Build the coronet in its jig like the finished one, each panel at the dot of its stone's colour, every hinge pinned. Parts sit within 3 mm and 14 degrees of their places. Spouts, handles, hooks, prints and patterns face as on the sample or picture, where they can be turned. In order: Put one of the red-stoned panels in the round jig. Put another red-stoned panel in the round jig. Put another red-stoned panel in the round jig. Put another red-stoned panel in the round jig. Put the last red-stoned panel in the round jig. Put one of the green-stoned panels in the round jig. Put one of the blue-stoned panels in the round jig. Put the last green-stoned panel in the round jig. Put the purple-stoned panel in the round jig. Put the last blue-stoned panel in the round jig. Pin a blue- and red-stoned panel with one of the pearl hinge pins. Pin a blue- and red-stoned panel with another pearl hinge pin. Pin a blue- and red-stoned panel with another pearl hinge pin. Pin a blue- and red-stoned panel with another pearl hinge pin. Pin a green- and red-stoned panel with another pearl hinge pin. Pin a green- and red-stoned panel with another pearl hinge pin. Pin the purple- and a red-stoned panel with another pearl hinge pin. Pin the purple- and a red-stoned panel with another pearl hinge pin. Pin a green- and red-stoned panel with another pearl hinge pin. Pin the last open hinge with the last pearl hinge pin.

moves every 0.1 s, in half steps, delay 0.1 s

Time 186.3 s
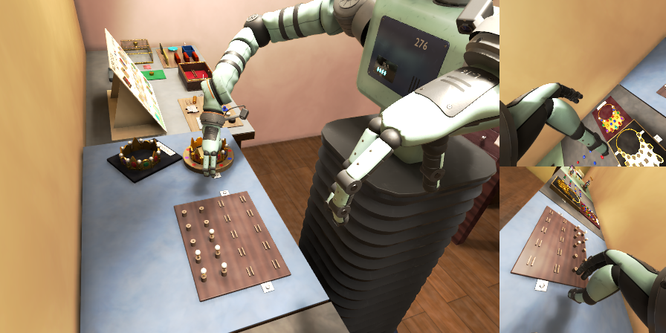C538 R483643422499600496477496403027t512519605i520559606m505559605e509582511 L532549303500600500594500535081t513510603i518411604m503410605e625524299

R508498399503550500500e499566407
R508504402503546500500e502558396
R508512402503542500500
R509520413503534500500
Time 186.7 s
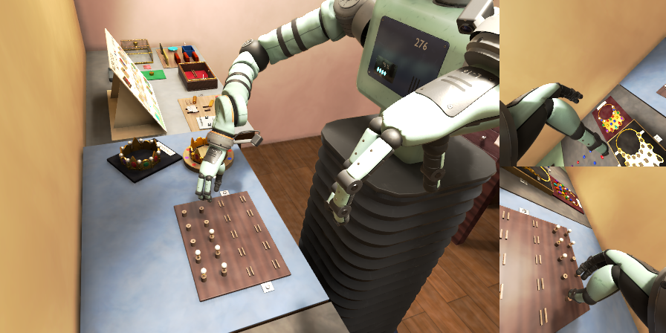C538 R485644399500600499444499417027t512519605i520559606m505559605e509594489 L532549303500600500594500535081t513510603i518411604m503410605e625524299

R508528433501526498500
R505532457500518500500
R503532481
R501524498
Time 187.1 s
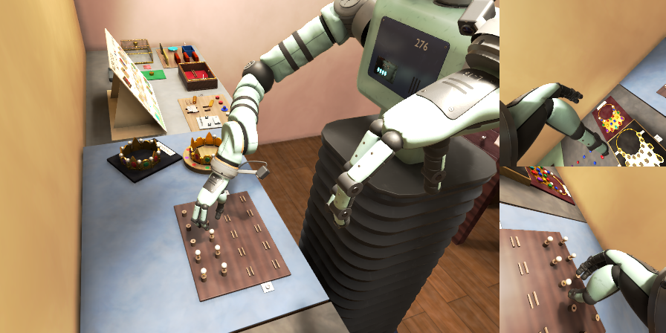C538 R486650385500600500431500428027t512519605i520559606m505559605e512600476 L532549302500600500594500535081t513510603i518411604m503410605e625524299

R502512504
hold
hold
hold
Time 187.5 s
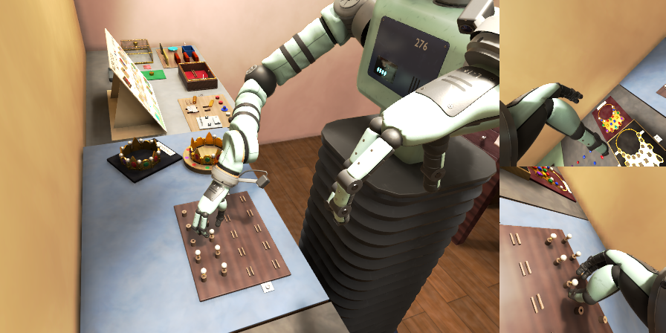C538 R486653385500600500431500428027t512519605i520559606m505559605e513600476 L532549303500600500594500535081t513510603i518411604m503410605e625524299

hold
hold
R500496503
hold
hold
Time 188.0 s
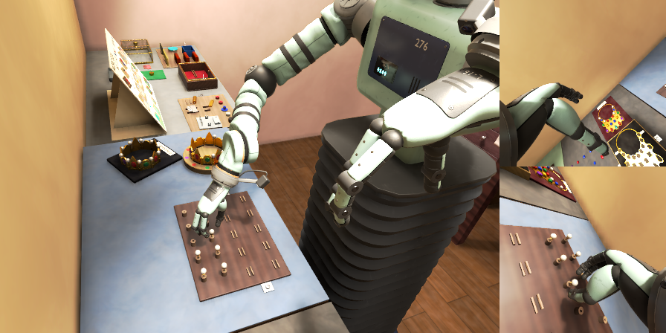C538 R486653385500600500431500428027t512519605i520559606m505559605e513600476 L532549303500600500594500535081t513510603i518411604m503410605e625524299

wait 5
R503508503t500503500i500498500m500498500
R504518501t500506500i500494500m500495500
R502514501t500506500
R502506501t500505500i500494500m500495500
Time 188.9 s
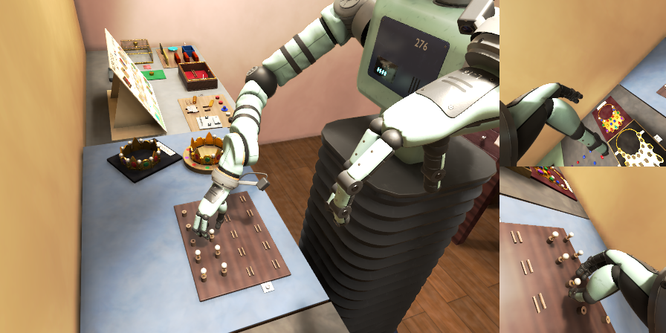C538 R486656385500600500431500428020t512523605i520556606m505556605e514601475 L532549303500600500594500535081t513510603i518411604m503410605e625524299

Rt500505500i500494500m500495500
Rt500505500i500494500m500495500
Rt500505500i500495500m500495500
Rt500503499i500498499m500499499
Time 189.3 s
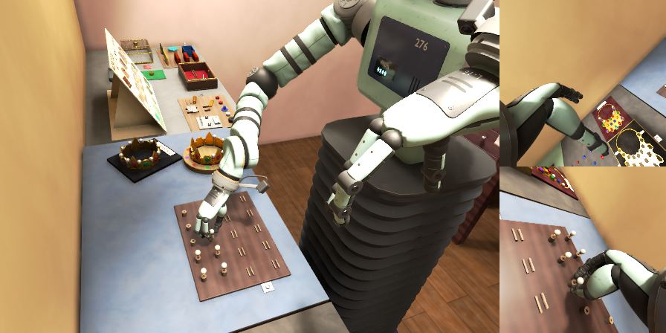C538 R486656385500600500431500428008t512528605i520549606m505550605e514601475 L532549303500600500594500535081t513510603i518411604m503410605e625524299

Rt500503499i500498499m500499499
Rm500499500
hold
Ri500498500
